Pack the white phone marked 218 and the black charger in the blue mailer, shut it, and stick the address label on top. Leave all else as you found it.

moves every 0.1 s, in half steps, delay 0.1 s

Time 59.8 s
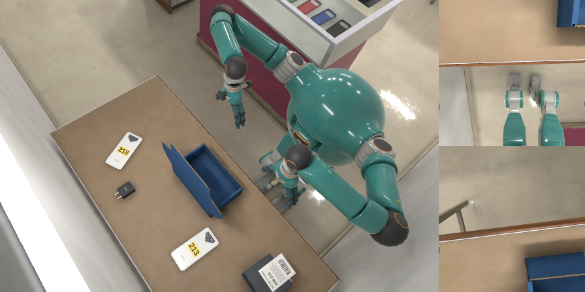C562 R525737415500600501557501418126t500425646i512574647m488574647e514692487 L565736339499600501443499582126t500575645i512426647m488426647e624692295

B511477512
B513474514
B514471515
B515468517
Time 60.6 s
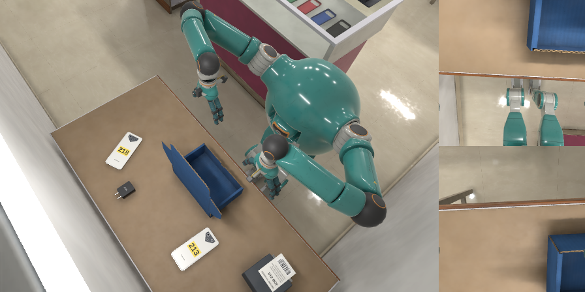C562 R502737418500600501564501423126t500425646i512574647m488574647e485692488 L549736346499600501436499577126t500575645i512426647m488426647e612692308

B518464520
B517465519
B517466518
B515468517
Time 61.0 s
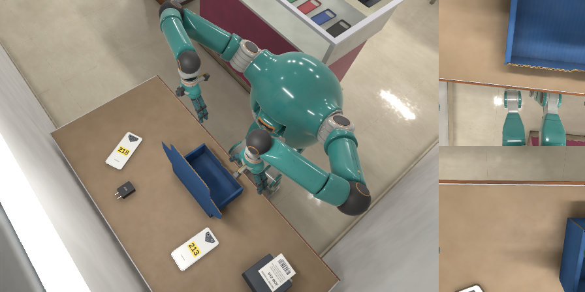C562 R487737418500600501569501427126t500425646i512574647m488574647e466692488 L538736350499600501431499573126t500575645i512426647m488426647e604692315

B514471515
B512474513
B510478511
B509482510
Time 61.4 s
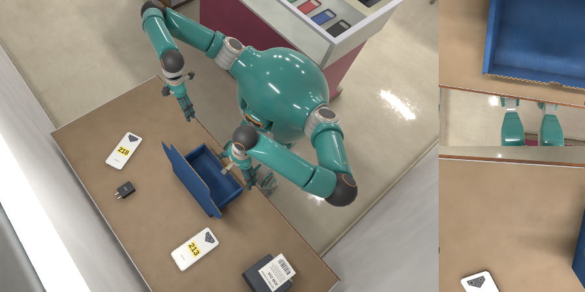C562 R475737418500600501572501431126t500425646i512574647m488574647e450692487 L529736352499600501428499569126t500575645i512426647m488426647e596692321

B507487508
B504491505
hold
hold
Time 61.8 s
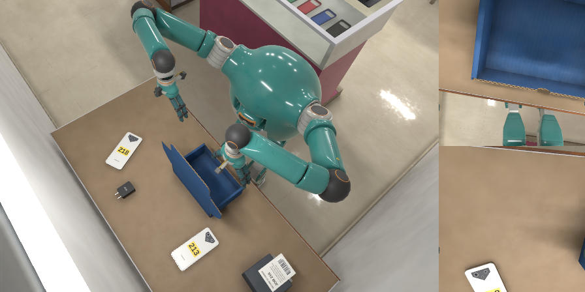C562 R469737418500600501574501432126t500425646i512574647m488574647e443692486 L525736353499600501426499568126t500575645i512426647m488426647e593692323

hold
hold
hold
hold
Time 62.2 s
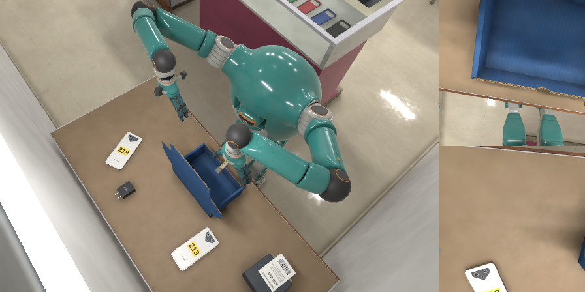C562 R469737418500600501574501432126t500425646i512574647m488574647e443692486 L525736353499600501426499568126t500575645i512426647m488426647e593692323

hold
hold
R488506495500488500500 L504498496502508504500t500494500i500506500m500506500
R472512486500472500500 L509496490502520510500t500488500i500512500m500512500
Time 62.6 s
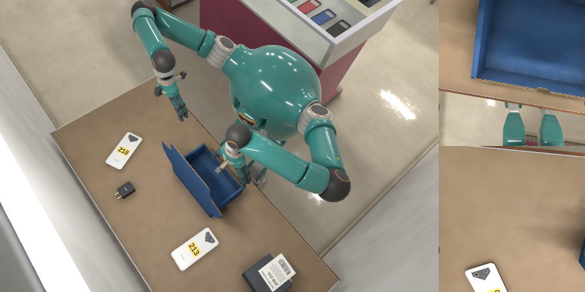C562 R469737418500600501574501433126t500425646i512574647m488574647e443692486 L525736353499600501427499568126t500575645i512426647m488426647e593692324

R451522474500448500500 L517494481504538520500t500488500i500512500m500512500
R432530465500428500500 L526492475504552528500t500490500i500511500m500511500
R422536459500416500500 L531492469502562534500t500493500i500511500m500511500
R417538457500410500500e490520469 L532490467498566538500t500495500i500511500m500511500
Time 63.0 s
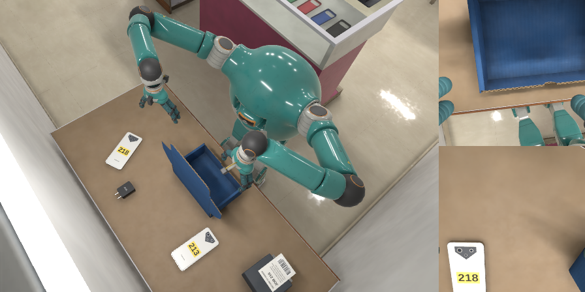C562 R457742412501600501595500470126t500425646i512574647m488574647e441696483 L529734349483598505453487587103t500561646i512441647m488441647e604696321

R414538457499408501500 L532490467492566541500t500495500i500511500m500511500
R414536457499408501500 L532490467489564542500t500494500i500511500m500511500
R416538456499410501500 L531490469485560540500t500492500i500504500m500504500
R416538456499410501500 L528492472482554538500t500492500i500504500m500504500
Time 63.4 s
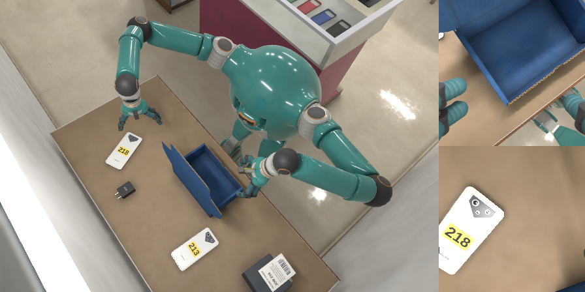C562 R439750402501600501593498537126t500425646i512574647m488574647e438702476 L536732342458590513503487599084t500554646i512454647m488454647e628702324

R419536459499412501500e495526449 L520494481486540528500t500491500i500504500m500504500
R424532461499418501500e499518450 L511496488491524516500t500501500i500502500m500502500
R443526470499438501500 L505498494495512509500t500492499i500510499m500510499
R464516481499460501500 Lt500498500i500501500m500501500
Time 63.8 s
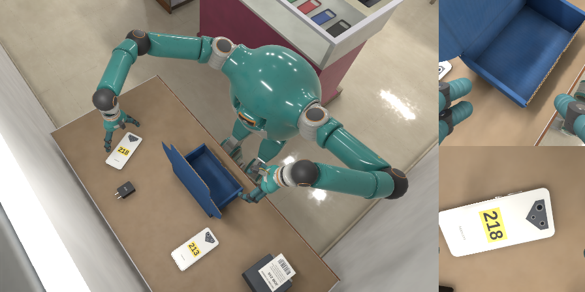C562 R422757393501600501554498584126t500425646i512574647m488574647e437708466 L539730338446582517529500596074t500548646i512457647m488457647e642703330

R484506491499480501500 Lt500496500
Lt500499500i500497500m500497500
R500500500
hold
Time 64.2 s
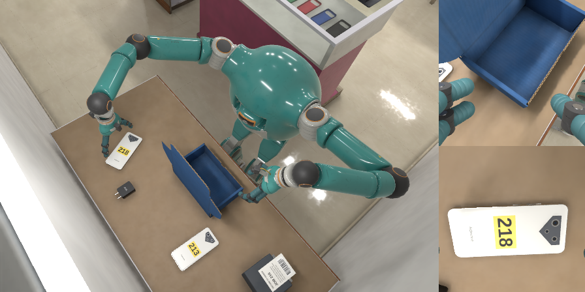C562 R419759391501600501543499590126t500425646i512574647m488574647e438709462 L539730338445582517530500595068t500544646i512458647m488458647e643703331

hold
Rt500495498i500505498m500505498
Rt500486491i500515492m500515492
Rt500478485i500523486m500523486
Rt500478482i500524484m500524484
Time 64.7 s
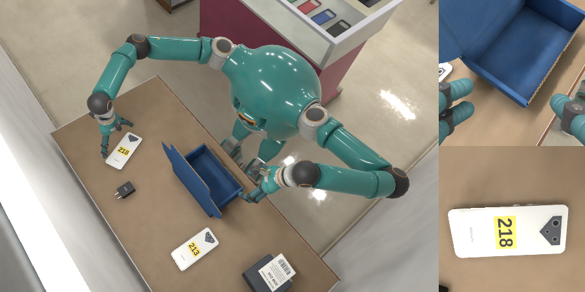C562 R419759391501600501543499590126t500417641i512582643m488582643e438709462 L539730338445582517530500595068t500543646i512458647m488458647e643703331

hold
hold
hold
hold
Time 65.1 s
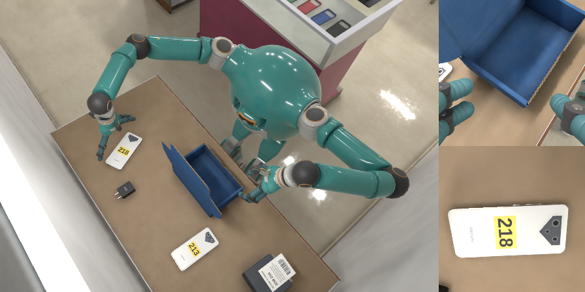C562 R419759391501600501543499590126t500399626i512602629m488602629e438709462 L539730338445582517530500595068t500543646i512458647m488458647e643703331

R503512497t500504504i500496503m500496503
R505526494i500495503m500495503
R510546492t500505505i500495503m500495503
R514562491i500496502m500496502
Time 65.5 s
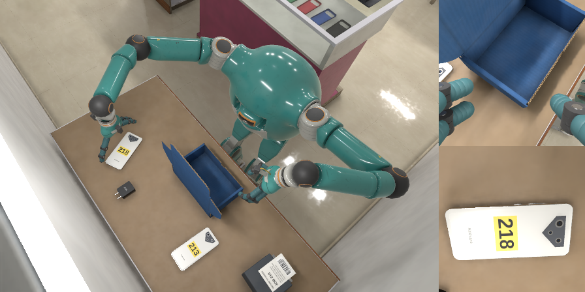C562 R419763390500600501543499590126t500402629i512598632m488598632e437710462 L539730338445582517530500595068t500543646i512458647m488458647e643703331

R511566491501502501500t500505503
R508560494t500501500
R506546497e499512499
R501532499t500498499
